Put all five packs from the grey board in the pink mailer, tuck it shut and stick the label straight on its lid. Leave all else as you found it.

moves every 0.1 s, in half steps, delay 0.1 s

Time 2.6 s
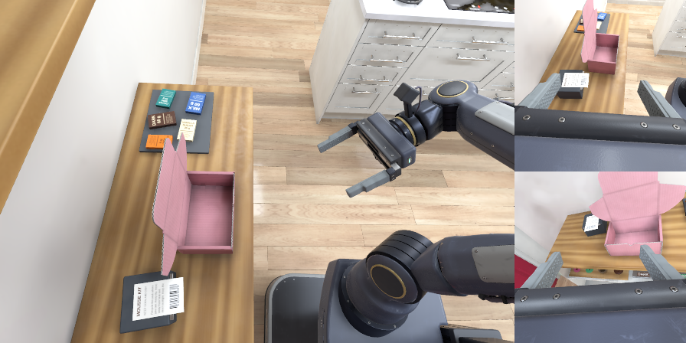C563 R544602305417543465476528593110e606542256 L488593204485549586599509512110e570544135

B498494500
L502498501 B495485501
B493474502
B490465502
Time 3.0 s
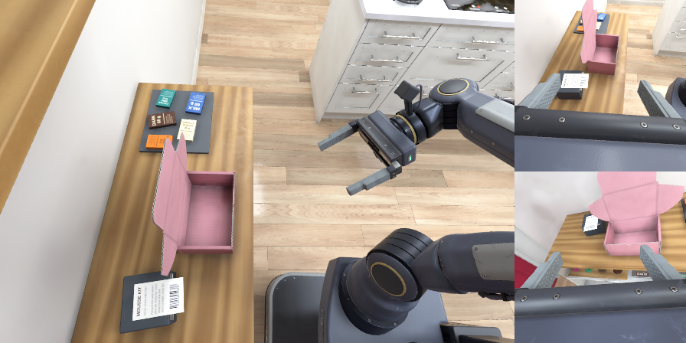C563 R545602308417543465476527593110e607542262 L489593207485549586599509512110e572544140

B487456503
B485449503
B484443504
B482437504
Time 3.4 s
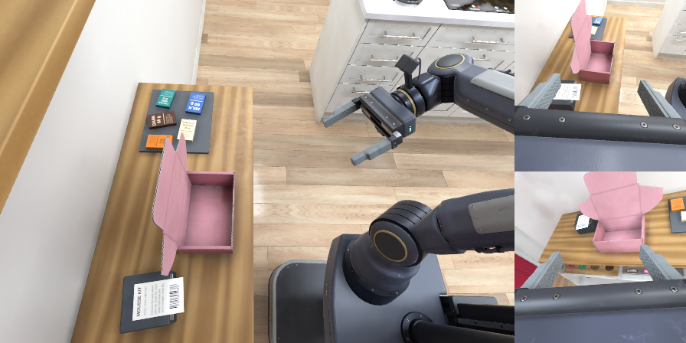C563 R550602327417543465475527593110e614542282 L496593225485549586599509513110e579544160

B481434504
B481432504
B481432504
B481433504
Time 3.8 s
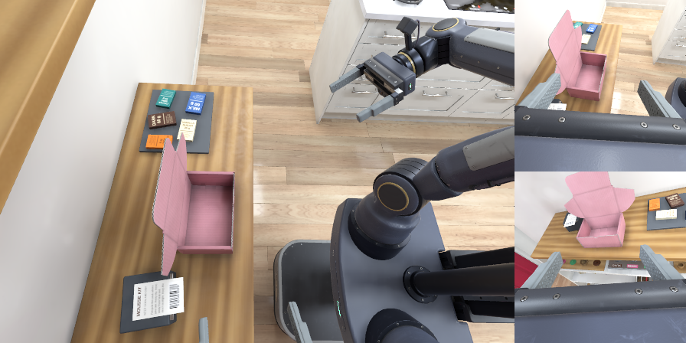C563 R558602354417543464474528592110e622542310 L505593252483549586599509514110e589544188

B482435504
B483439504
B484444504
B486451503
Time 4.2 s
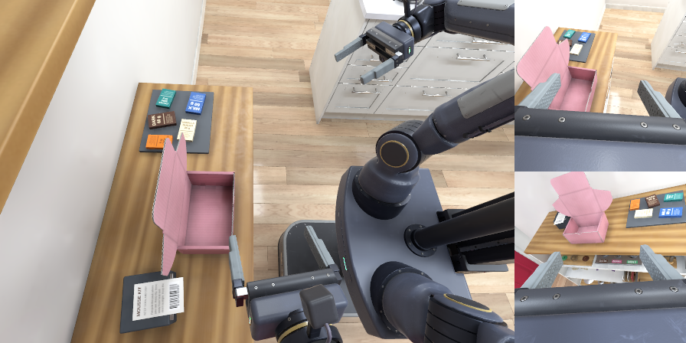C563 R565602380418543463473528592110e629542336 L513593277482549585598509515110e598544214

B488459503
B490468502
B493477501
B497487501
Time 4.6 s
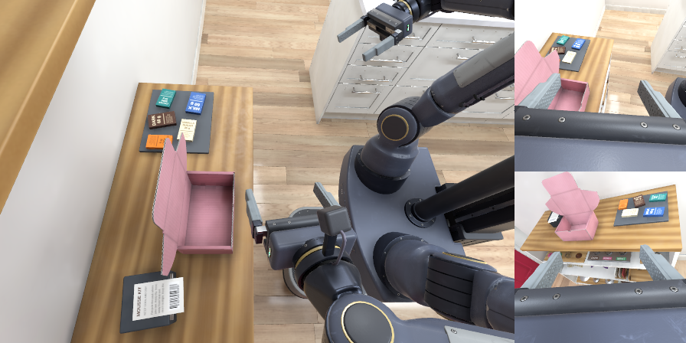C563 R569602396418543462472528592110e633542350 L518593293482549585598509516110e603544227

hold
hold
hold
hold
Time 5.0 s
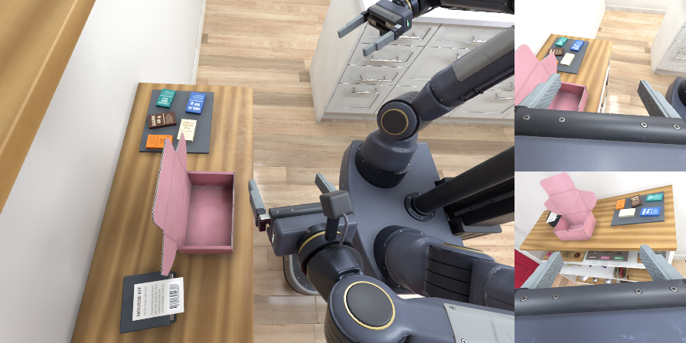C563 R569602397418543462472528592110e633542351 L518593294482549585598509516110e603544229

hold
hold
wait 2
L500500500
L497502501500498500500
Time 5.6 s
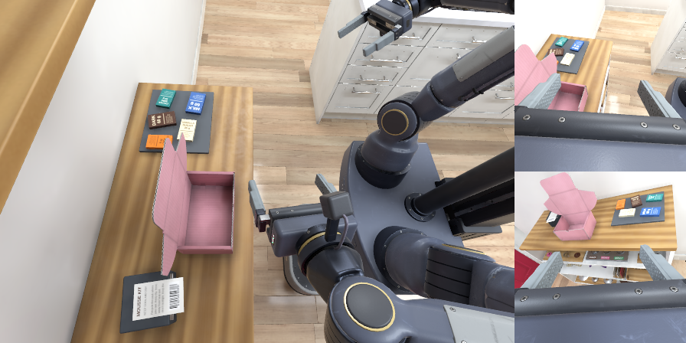C563 R569602398418543462472528592110e633542351 L518593294482549585598509516110e603544229

L490508503502496501500
L484512507504496501500
L478518506503494503500
L474522507503490503500e481504494
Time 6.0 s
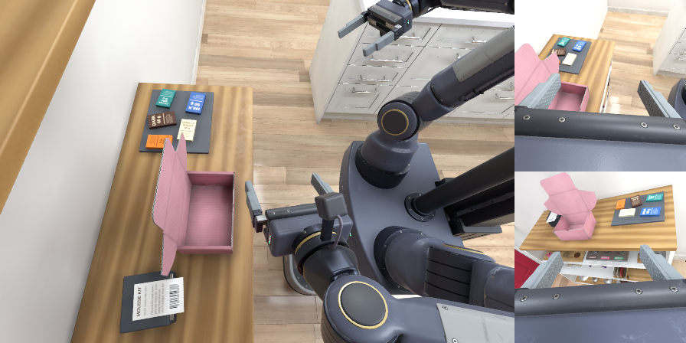C563 R569602398418543462472528592110e633542351 L516595295479547586598509518110e600544229

L471528508504488501500e477506489
L466532504506486502500e472508489
L462536502506484502500e470510488
L460540499506480502500e468514483
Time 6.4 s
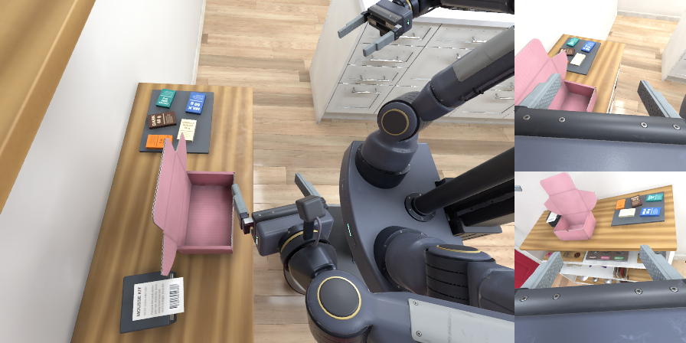C563 R569602398418543462472528592110e633542351 L509601296471544585596511527110e595545227

L459542494506478500500e468516478
L460544486504478500500e470518473
L462546481504476500500e470522467
L465546475505474498500e475526460
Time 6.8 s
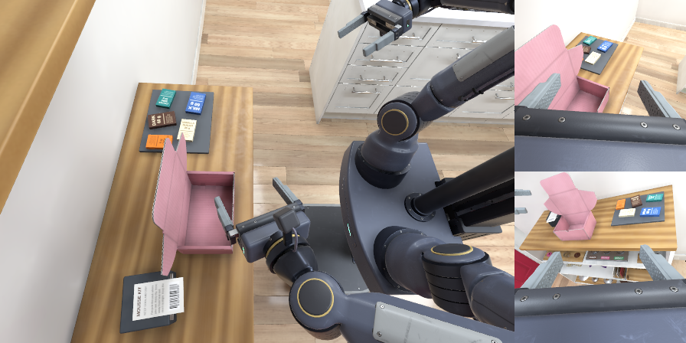C563 R569602398418543462472528592110e633542351 L500610295458541581590509542110e588549221

L468548468504470495500e479532455
L472544461504470495500e485534451
L479540455502470494500e493536448
L486538449500470494500e499538444
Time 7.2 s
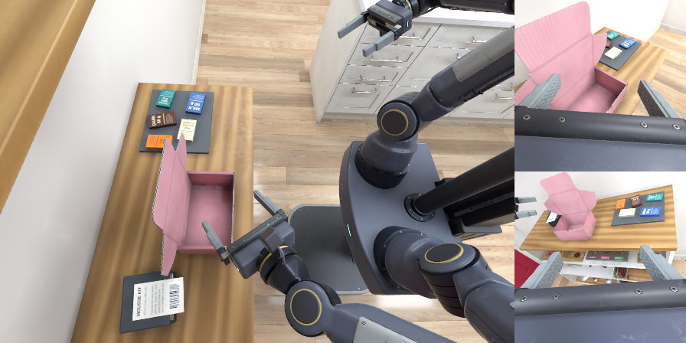C563 R569602397418543462472528592110e633542351 L493620288443540572580505560110e585556211

L491536442500470494500e508542443
L496532440499472493500e515542441
L504528437499474491500
L510520437497474490500
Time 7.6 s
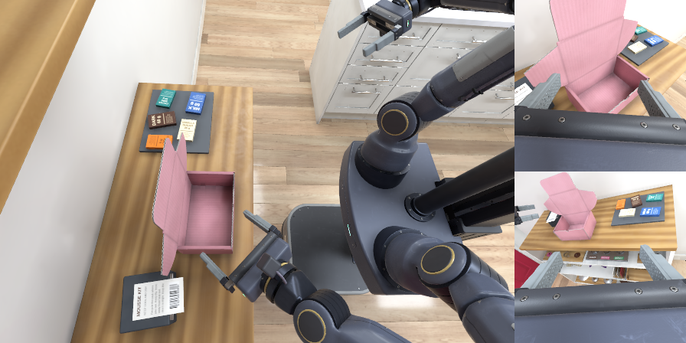C563 R569602397418543462472528592110e633542351 L492627276432544558566501576110e587565199

L514518437497476490500e535542449
L518514438497478492500e540542454
L522510440497480492500e544538459
L523508447495482491500e543532468
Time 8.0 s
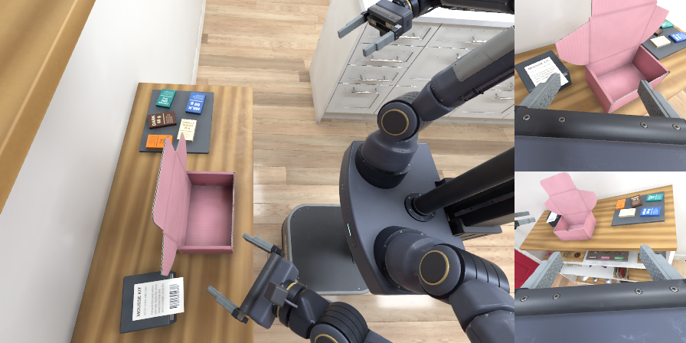C563 R569602397418543462472528592110e633543351 L495631262426549545552499585110e596573190

L524506451495484491500e540530471
L524504456496486494500e539526477
L524502460498488495500e537520483
L522502468498492495500e531518487
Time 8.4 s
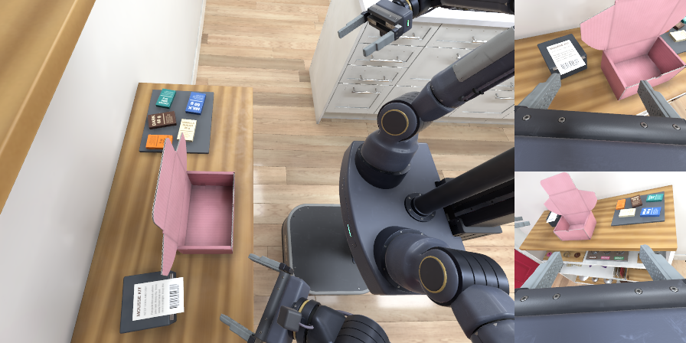C563 R569602397418543462472528592110e633542351 L500632252424555536542499591110e604579185

L517500474497494497500e525514491
L511500483497496497500e517510494
L507500492e510504497
L503500497498498499500e503502499
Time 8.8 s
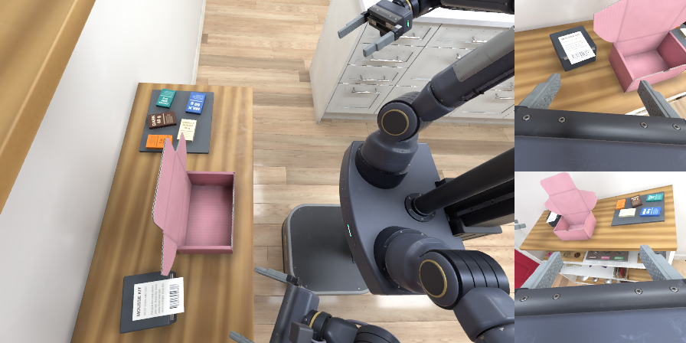C563 R569602397418543462472528592110e633543351 L503633247424557532538500592110e608581183

hold
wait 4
L502498501
hold
hold
